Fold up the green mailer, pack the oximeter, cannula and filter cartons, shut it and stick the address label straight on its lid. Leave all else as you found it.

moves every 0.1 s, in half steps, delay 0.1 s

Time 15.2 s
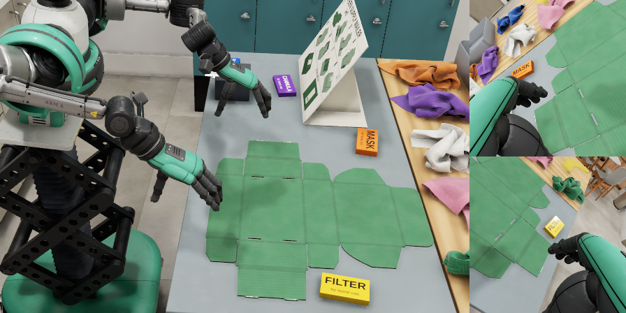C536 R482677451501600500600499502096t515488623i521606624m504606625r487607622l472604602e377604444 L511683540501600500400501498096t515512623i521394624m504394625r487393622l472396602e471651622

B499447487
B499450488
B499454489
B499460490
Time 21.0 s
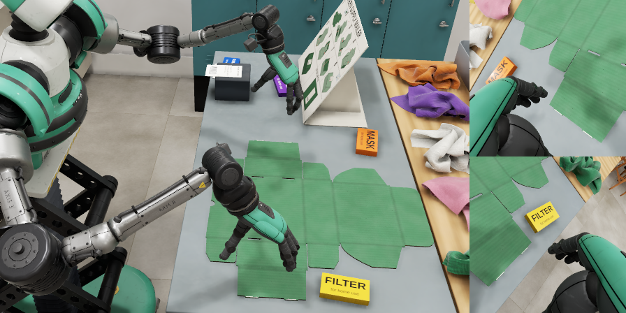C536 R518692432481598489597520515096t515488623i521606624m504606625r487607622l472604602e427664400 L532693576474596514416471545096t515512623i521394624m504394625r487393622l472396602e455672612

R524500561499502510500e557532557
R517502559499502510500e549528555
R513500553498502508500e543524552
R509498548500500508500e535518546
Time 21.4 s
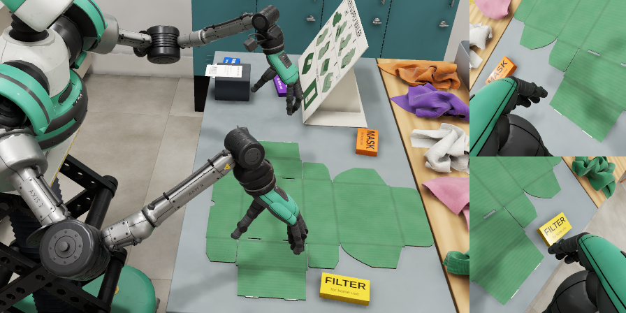C536 R522692445474596488595528513096t515488623i521606624m504606625r487607622l472604602e440671412 L532693576474596514416471545096t515512623i521394624m504394625r487393622l472396602e455673612

R506498540500500506500e528512540
R504498532500500504500e520508533
R501500524498500504500e515506523
R501500514
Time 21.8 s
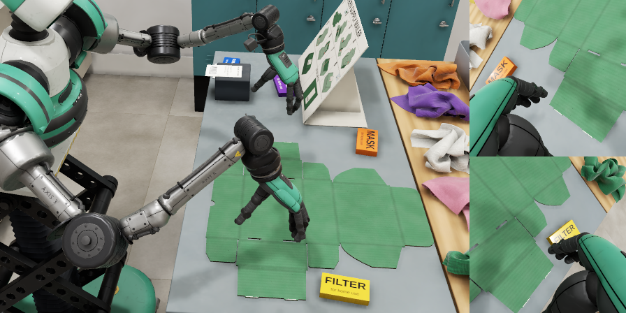C536 R523692453470595488594532513096t515488623i521606624m504606625r487607622l472604602e446674421 L532693576474596514416471545096t515512623i521394624m504394625r487393622l472396602e455672612

hold
R500498500
hold
hold
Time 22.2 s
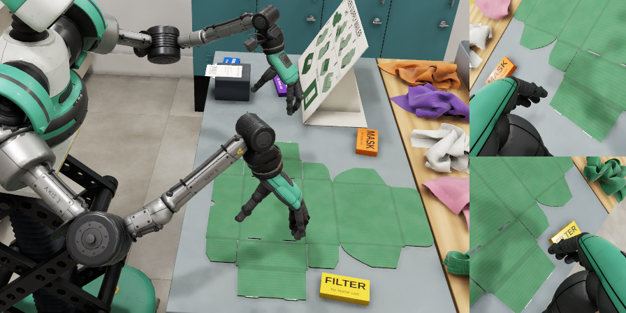C536 R523692454469594488594533513096t515488623i521606624m504606625r487607622l472604602e448675423 L532693576474596514416471545096t515512623i521394624m504394625r487393622l472396602e455673612

Lt503498501i500498499
Lt530479502i501490496m500493499r500498499
Lt556449491i503474485m500482496r499488496l498497498
Lt556421471i505467477m500468489r497480491l494491493
Lt522410454i505471477m500463480r495468480l490485487
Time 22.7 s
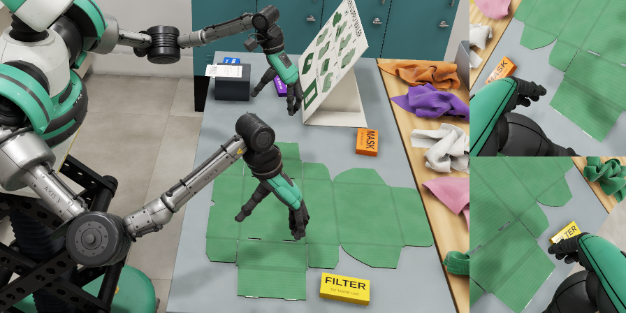C536 R523692454469594488594533513096t515488623i521606624m504606625r487607622l472604602e447675423 L532693576474596514416471545093t544494625i522386620m504386624r487390621l472395602e455673612

Lt490430460m500475485r496475482l490482483
Lm500488491l493488488
Lt485484490m501494494r499493493
Lt491493496i500499498l499497496
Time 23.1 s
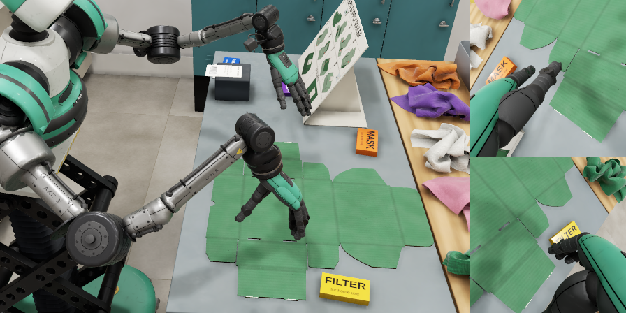C536 R523692454469594488594533513096t515488623i521606624m504606625r487607622l472604602e447675423 L532693576474596514416471545034t565403578i527357598m504351606r483358601l461379588e455673612

Rt504502501i500502499
Rt531521502i501510496m500507499r500502499
Rt555551491i503526485m500518496r499512496l498504498
Rt556579471i505534477m500532489r497520491l494509493 Lt501500500i500500499
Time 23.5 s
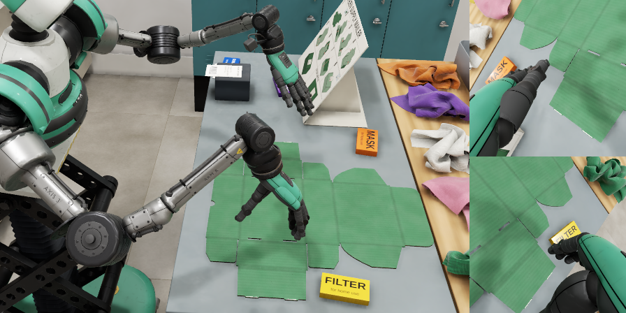C536 R523692454469594488594533513096t523492624i521606624m504608625r487607621l472604602e447675422 L532693576474596514416471545028t556396574i527359600m505347602r482355598l460377585e455673612

Rt522590454i505529477m500537480r496533480l490515487
Rt491570459m501525485r496525482l490516485
Ri501506493m501512491l493511488 Lt499500500i500499499
Rt484515492m500506494r499505494l497506493 Li500496495
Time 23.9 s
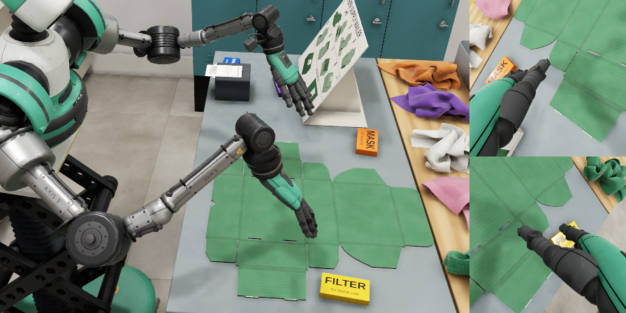C536 R523692454469594488594533513043t574587584i526642600m504647608r484640604l464616593e447675423 L532693576474596514416471545027t558397574i526361602m505347602r482355598l460377585e455673612

Rt490506498i500501499l499502497
R498512500r500504495 L498512500
R498538500 L498538500t497499500
R498562500502502500500 L498562500t499500500i501497496
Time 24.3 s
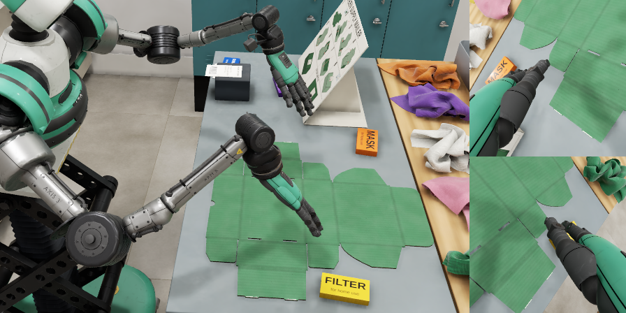C536 R523693454469594488594532513031t557603576i527644597m504653603r483641602l460622586e447675422 L532694576475596514416471545028t556397574i526360601m505347602r482355598l460377585e454673612

R500570500t500501499 L500570500t501500500
R500556500 L500558502498500500500t501500500
R498530500
R498508500500500500500t501500499 L498506500500500500500
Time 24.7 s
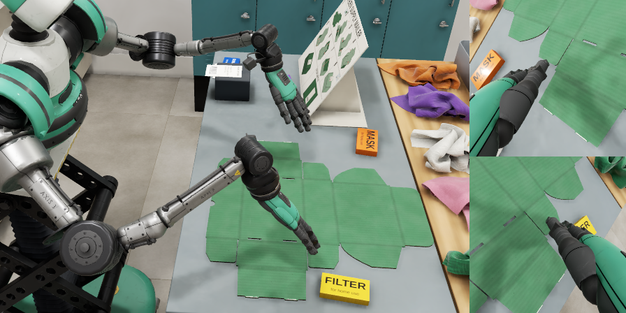C536 R523706454469594489594533512030t556603575i527644597m504653602r483641602l460623586e443680422 L532707576474596514416471546028t556396574i527360601m505347602r482355598l460377585e451678613

hold
R500498500t499500500
R502510500t499500500 L502512498
R506536496 L506536496
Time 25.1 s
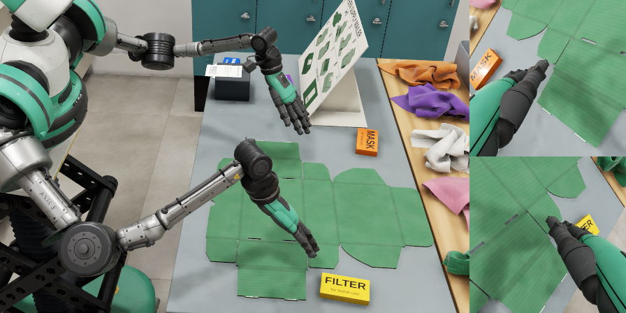C536 R523707454469594489594533512030t556604574i527644597m504653602r483641602l460623586e443680422 L532708576474596514416471546027t556396574i527360601m505347602r482355598l460377585e451678613

R508558494 L508556492
R508562494498498500500 L508562492
R504554496 L504554494
R500540500 L500540496
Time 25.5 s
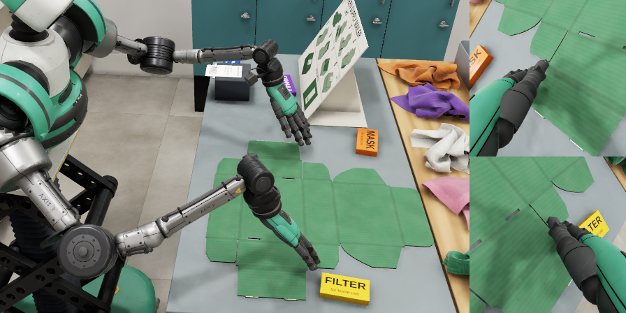C536 R524717453468594488594533512030t555604574i527644597m504653602r483641602l460623585e441683423 L533718575474596514416470546027t556396574i527360601m505347602r482355598l460377585e450681611

R498526502 L496526498
R498512502
hold
hold
